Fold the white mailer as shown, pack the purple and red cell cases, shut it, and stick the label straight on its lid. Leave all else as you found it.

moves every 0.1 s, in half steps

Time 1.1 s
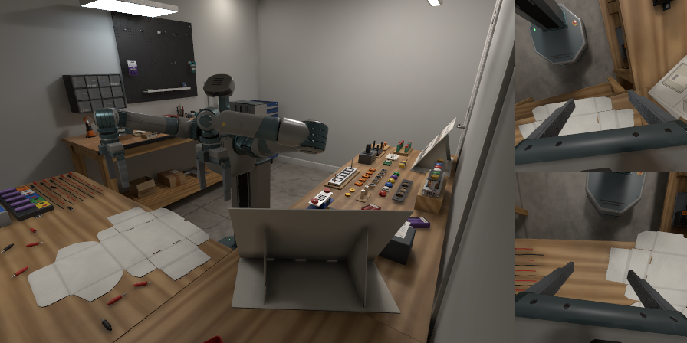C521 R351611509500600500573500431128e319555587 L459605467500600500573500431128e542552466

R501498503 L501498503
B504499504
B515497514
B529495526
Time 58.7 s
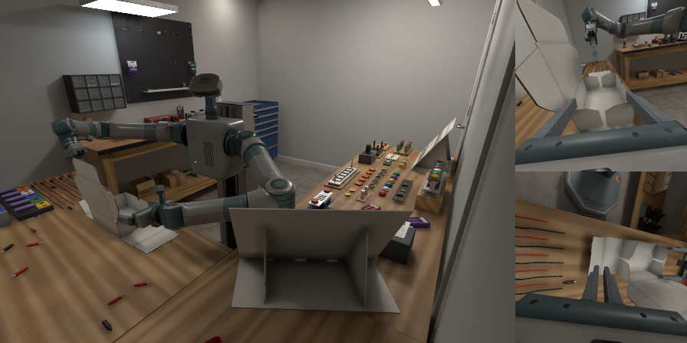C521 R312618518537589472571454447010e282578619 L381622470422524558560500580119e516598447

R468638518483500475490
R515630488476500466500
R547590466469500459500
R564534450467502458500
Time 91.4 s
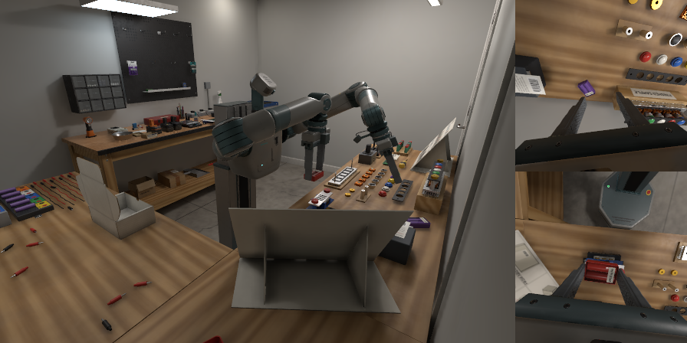C521 R550596484500600500564500577072e478546442 L637604491542590485530502595072e620532585

R489502503500498500500 L534580385504462509500
L534582403502466508500
L531576432501470506500
L528564459500478504500
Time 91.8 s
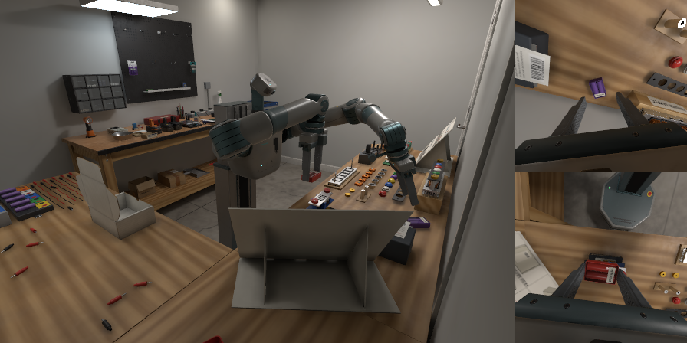C521 R548597484500600500563500577072e477547442 L642618474538592496511500599072e610548562

L519544481501486503500
hold
hold
hold
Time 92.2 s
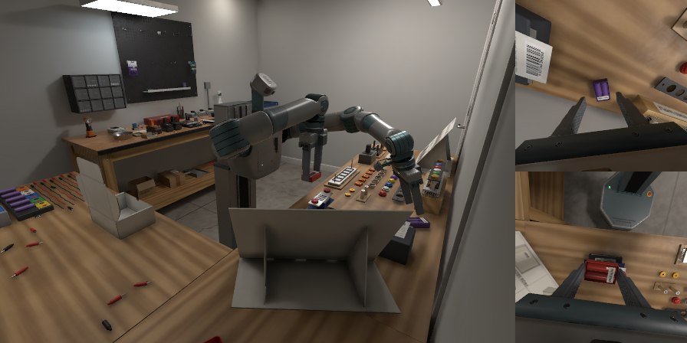C521 R548597484500600500563500577072e477547442 L644623471537593499505500600072e607555556

hold
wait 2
L501498506
R502496504 L501496506
L501496506
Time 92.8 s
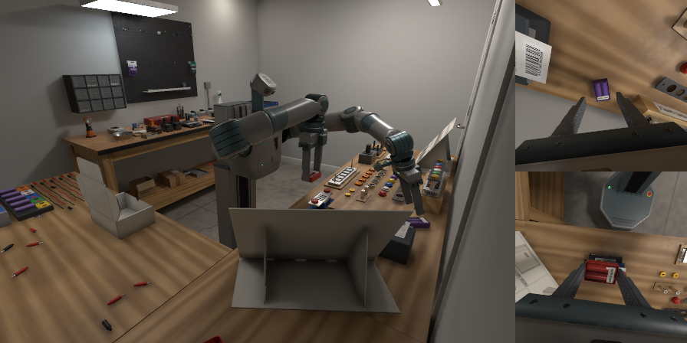C521 R548597484500600500563500577072e477547442 L644623471537593499505500600072e607555557

hold
R501498506
hold
R500498504
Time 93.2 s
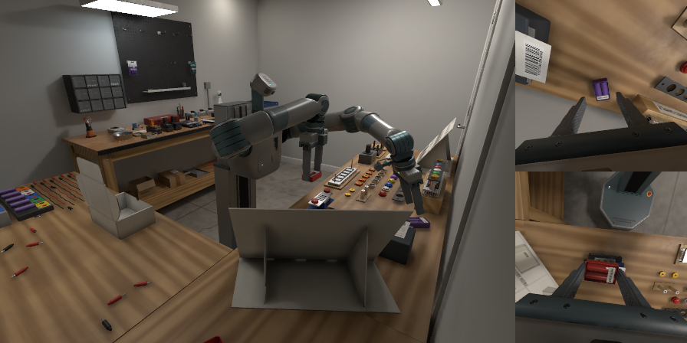C521 R549597484500600500563500577072e478547442 L645623471537593499505500600072e607554557

L500500504
L511526505500498500500
L524560503498494499500
L533580504
L533580504
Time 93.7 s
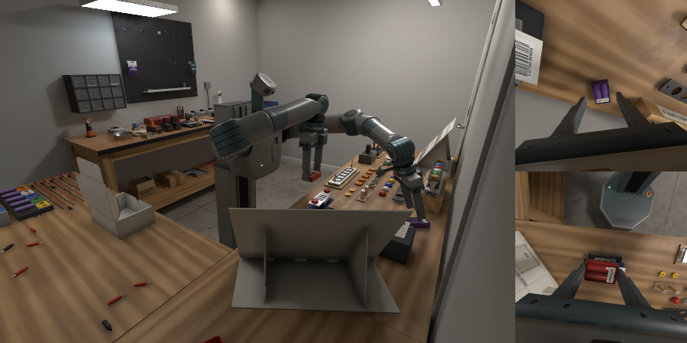C521 R549597484500600500563500577072e478547442 L647630471537593499503500600072e607559556

L526562504
L517544503
L510524504500500500500
L505512503500500500470
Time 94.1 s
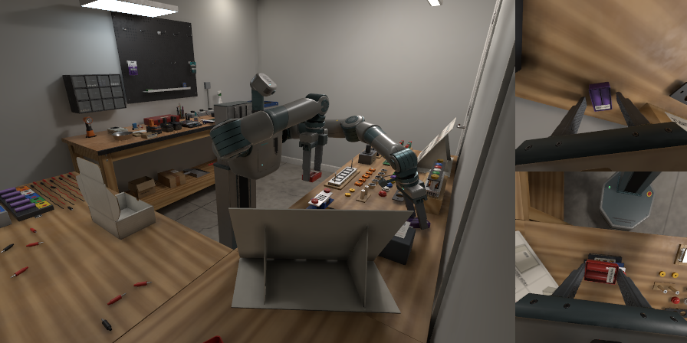C521 R549597484500600500563500577072e478547442 L651639471538593499502500600072e608565555

hold
hold
hold
L500496504
L495480504500500500495
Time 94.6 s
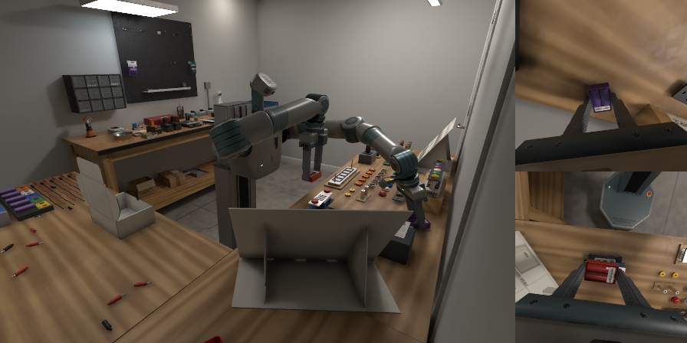C521 R549597484500600500563500577072e478547442 L651640471537593499502500600046e608566555

L491460506
L485428509
L478402517
L470378529500504500500e504414531
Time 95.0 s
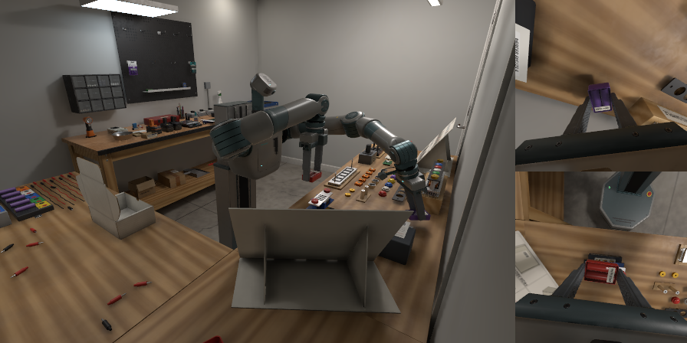C521 R549597484500600500563500577072e478547442 L649629472538593499502500600046e608560556

L464362543500510500500
L460358565500518500500
L458362587502526501500
L457378610501532503500
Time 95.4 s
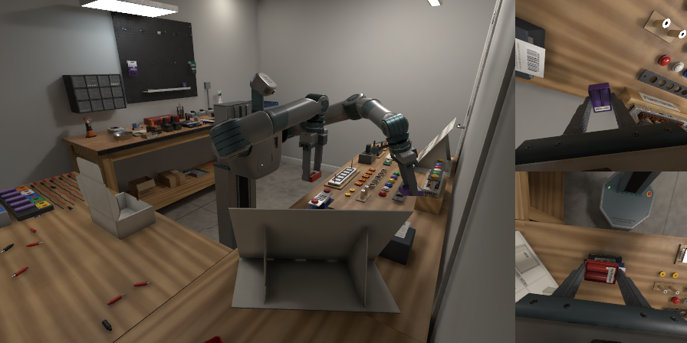C521 R549597484500600500563500577072e478546442 L643608481538592495512500599046e613542568

L456396628501536503500
L458420643501536503500
L458440655502536501500
L459460661502536501500e551458668
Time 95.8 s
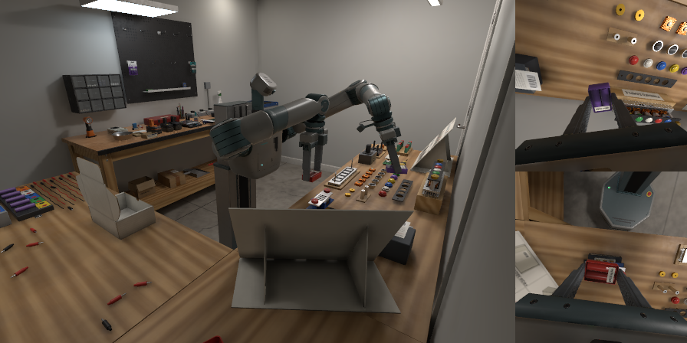C521 R549597485500600500563500577072e477547442 L637595503536592487532501595046e622528593

L460476666502536501500e546474672
L462492667503536502500e541490672
L464502668503536502500e539508672
L467512659503534502500e532520664
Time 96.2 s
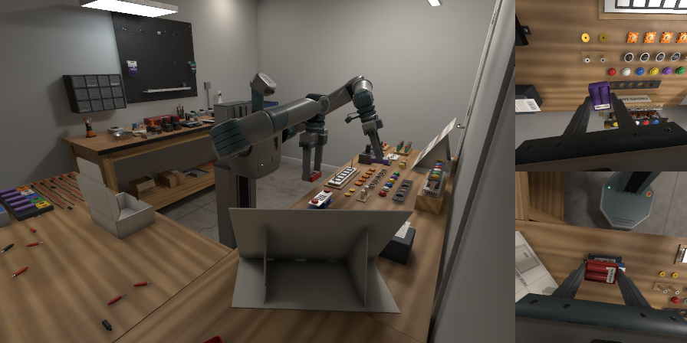C521 R549596485500600500563500577072e477547442 L631593529533592481550500587045e629524621

L470516644501532503500e525528650
L475518619502526501500
L480516593502522501500
L485512562
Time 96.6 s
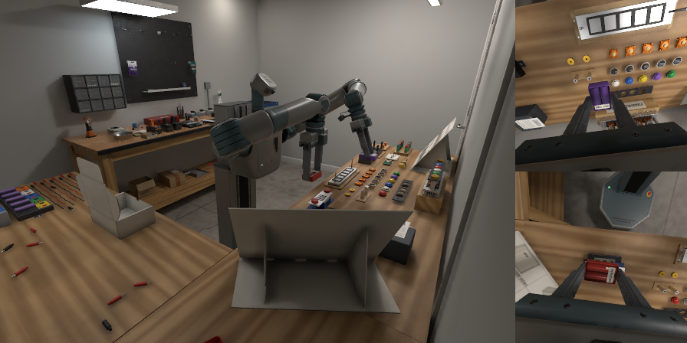C521 R549596485500600500563500577072e477547442 L627596547530592476562500579045e632528643

hold
L496502514
hold
hold
hold
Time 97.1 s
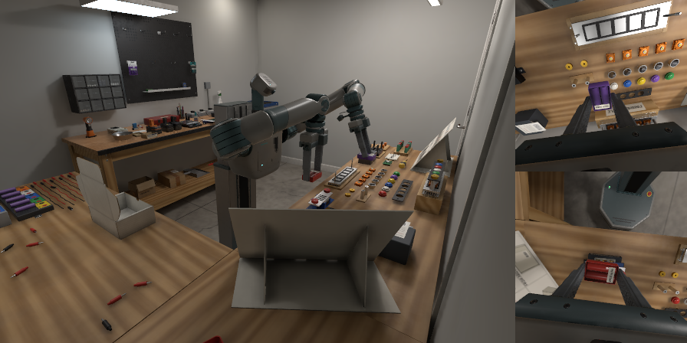C521 R549596485500600500563500577072e478547442 L627597550529593476563500578045e632530647

hold
hold
L498498499
hold
hold
L497498501
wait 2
B500500499
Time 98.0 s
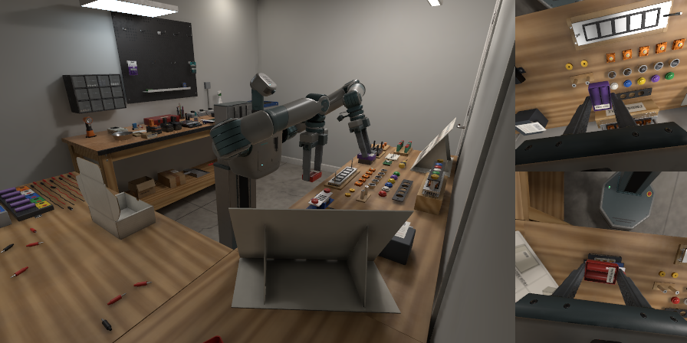C521 R549596485500600500563500577072e478547442 L627597550529593476563500578045e632530647

B499499495
B499499488
B498498480
B497497473
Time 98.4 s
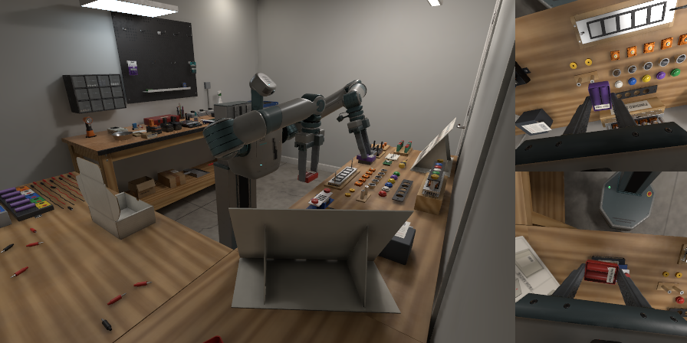C521 R544596482500600500566500575072e472547442 L624597544528593475566500575045e633530642

B496496466
B496495459
B495494452
B494494446
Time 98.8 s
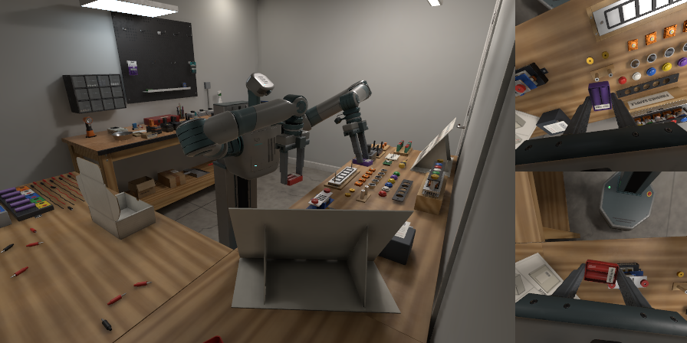C521 R526596476500600500575500566072e452547444 L613597528525593472575500566045e634530625

B493493440
B493493434
B492492429
B492492425
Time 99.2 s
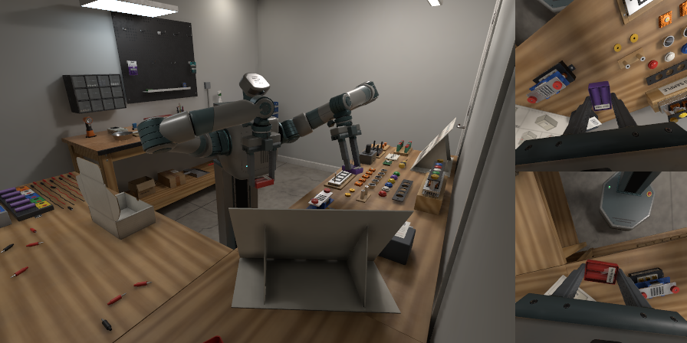C521 R497597471500600500586500551072e420547453 L593597505519593468586500551045e632530598

B491491421
B491491418
B491490415
L498496503 B491490413
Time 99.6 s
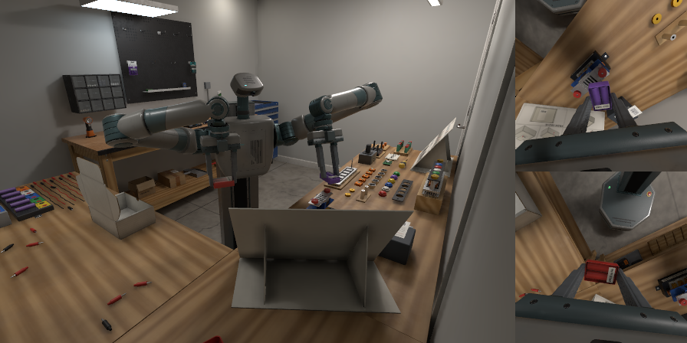C521 R462596472500600500596500529072e383547472 L562597483511593464596500529045e623530564

B490490411
B489491410
B490490410
B490490410
